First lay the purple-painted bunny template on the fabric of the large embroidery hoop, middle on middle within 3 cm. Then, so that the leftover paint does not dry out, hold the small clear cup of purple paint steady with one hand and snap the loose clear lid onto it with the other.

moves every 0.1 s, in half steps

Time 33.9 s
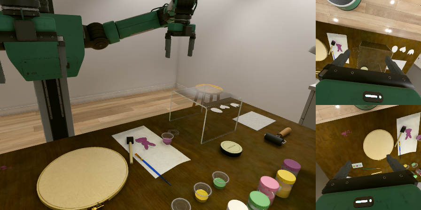C523 R430534357500600500584500554110e338492371 L522534461499600500584501555110e510494552

R497498500 L497498500
R504504505
R513514513499500498491
R528530524497498497500
R545544536497498497494
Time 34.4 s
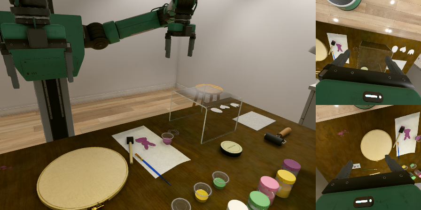C523 R435539361501600499583500555095e341493371 L522534461499600500584501555110e510493552

R557554544496498498500
R561560546495498497493e557524515
R562562547496496495500e559524519 L497496503
R561560546496496495493
R561560546496498495500
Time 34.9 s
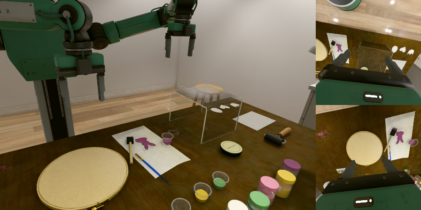C523 R453556373504600495582500557081e356500375 L522534461499600500584501555110e510494552

R561560546495498497493 L497498500
R562560547495498497500
R562560547496498495493e563534536
R561560546496496495500e561532540
R562560547496496495493e564534546
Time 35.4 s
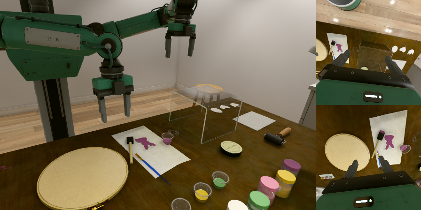C523 R471574386506599491580500559060e373509384 L523534461499600500584501555110e510493552

R562560547496498495500e565542550
R562560547495498497495
R558558545495498497500
R556554542496496495497
R545544536496498495500
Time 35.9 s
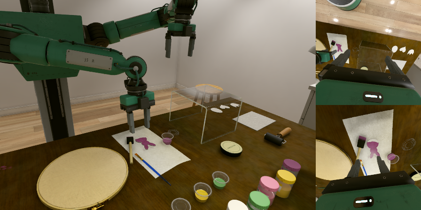C523 R488590398509599488579500561052e390521399 L523534461499600500584501555110e510493552

R530528524496498495500
R516514513
hold
hold
hold
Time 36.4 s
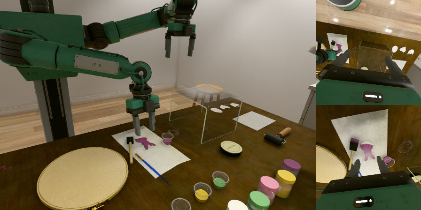C523 R492594400511598486578500562052e394525404 L523534461499600500584501555110e510493552

hold
hold
R494494502
hold
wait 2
R499514498500500500495
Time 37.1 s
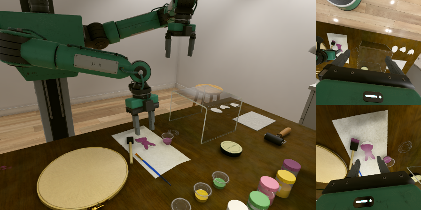C523 R491593401511598486578500562052e393524404 L523534461499600500584501555110e510493552

R502528496500500500488
R503536495e515524521
R502538493500500500500
R500530497
R499520498
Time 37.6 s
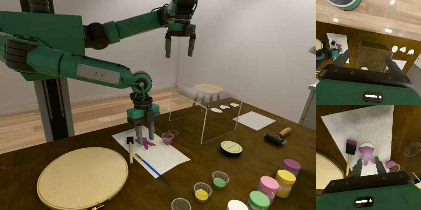C523 R493603399510599486579500562040e395530407 L523534461499600500584501555110e510493552

R497516500
R498514501
R498506501
hold
hold
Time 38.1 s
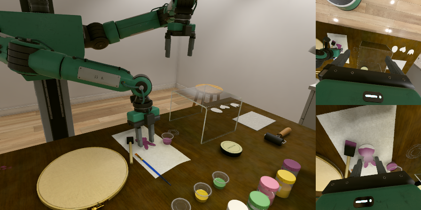C523 R493605399510598486578500562040e396532408 L522534461499600500584501555110e510493552

R498502501
R498500501500500500497
hold
R496498501502500499497
R496498501
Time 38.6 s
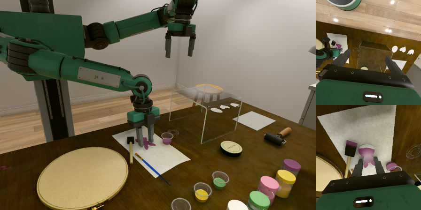C523 R493605399510599487578500562035e396532408 L523534461499600500584501555110e510493552

R497498500499500498497
hold
R498498501500500500497
hold
R496498501500500500497
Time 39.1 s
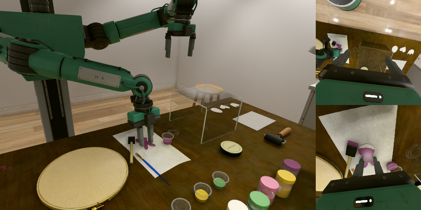C523 R493605399510599487578500562029e396532408 L523534461499600500584501555110e510493552

hold
hold
R497498500500500500497
hold
hold
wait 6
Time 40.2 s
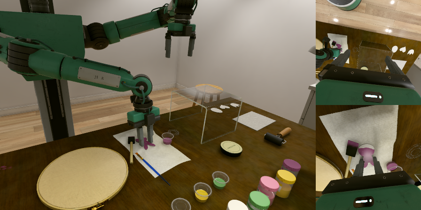C523 R493605399510599486578500562029e396532408 L523534461499600500584501555110e510493552

R497486503
R497474503
R497468500
R496470501
R496482501
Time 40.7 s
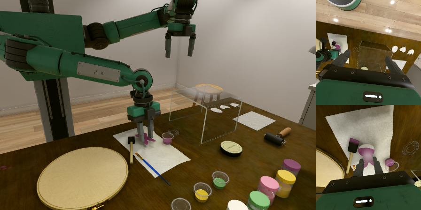C523 R493599399510599486578500562029e395528407 L523534461499600500584501555110e510493552

R497492500
hold
hold
R493482498
R485468489e493476488
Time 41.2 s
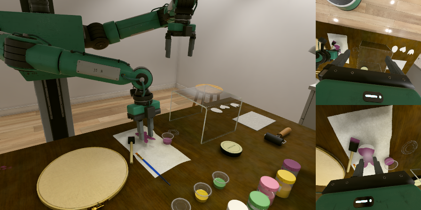C523 R493597399510599486578500562029e395527406 L523534461499600500584501555110e510493552

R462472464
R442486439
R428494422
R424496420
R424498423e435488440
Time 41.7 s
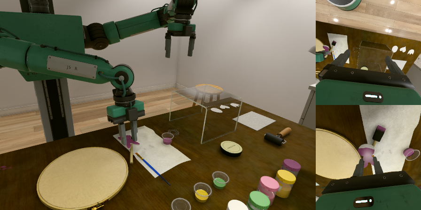C523 R477594382511599486578500562029e380522388 L522534461499600500584501555110e510494552

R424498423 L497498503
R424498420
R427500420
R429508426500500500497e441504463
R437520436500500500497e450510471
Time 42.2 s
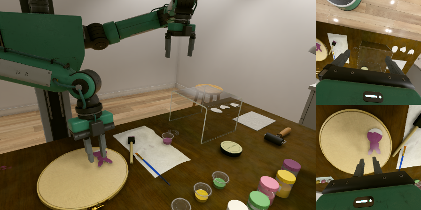C523 R457594361511598486578500562025e360520374 L522534461499600500584501555110e510494552

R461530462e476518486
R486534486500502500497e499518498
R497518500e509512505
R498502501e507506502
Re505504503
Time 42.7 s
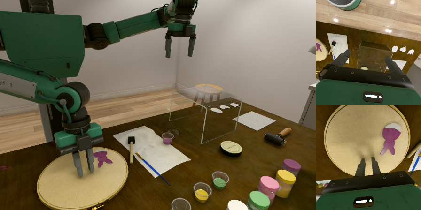C523 R452601356510599486579500562020e357523372 L523534461499600500584501555110e510494552

hold
R497488500500500500510
R498474501
R503466513503504500521
R508464535508510504500
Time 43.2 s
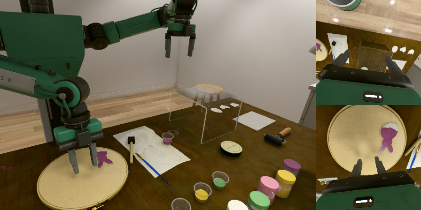C523 R453596357510599487580500561044e357521372 L522534461499600500584501555110e510494552

R516472554512514508505
R522486567515518511500
R521498563516516510503
R514500545512512508500e536506522 Le501498494
R505498525507508505500
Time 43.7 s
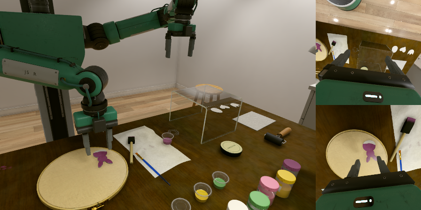C523 R458593372500600499587500549052e367521378 L523534461499600500584501555110e510494552

R499496511
hold
hold
hold
R500512500500500500497
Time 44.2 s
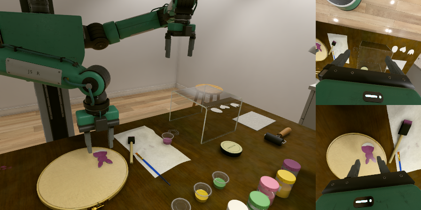C523 R459593373500600500588500548052e367521378 L522534461499600500584501555110e510494552

R501524502
R500530503
R500530503499498498500
R500526503
R498518501502500499497
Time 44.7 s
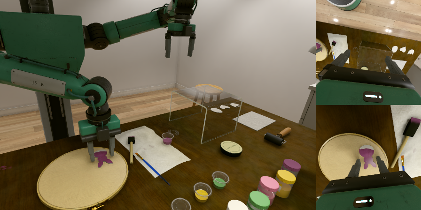C523 R459601373500600500588500548049e369526379 L522534461499600500584501555110e510494552

R497512500502500499497
R497512500499500498497
R497506500499500498497
R496504501500500500497
R498504501500500500497
